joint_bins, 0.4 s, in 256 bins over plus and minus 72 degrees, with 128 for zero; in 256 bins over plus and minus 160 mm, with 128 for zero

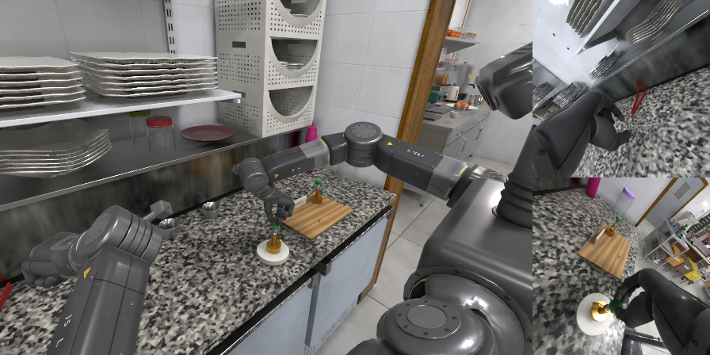R joints 100 3 -112 66 -89 108 -25, 512 -79 971, 1 -1 -100, -9 -100 1, 8, tips 9 34 123, 23 56 124, 6 58 122, -10 41 60, -22 40 55. L joints 64 79 -50 116 42 -74 60, 497 452 1098, 31 15 -94, -85 -39 -34, 9, tips 15 -29 124, 15 -64 125, 6 -44 74, -10 -40 66, -21 -39 60. Torso joints 316. Base. Camera 26 468 1471, 63 -64 -43, -70 -71 4

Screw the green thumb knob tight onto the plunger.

127 127 129 123 131 130 133 0 128 132 127 127 127 128 128 126 128 129 128 127 128 129 127 128 128 128 128 128 128 128 26 128 128 128 128 128 128 128 128 128 128 128 128 128 128 128 128 128 128 128
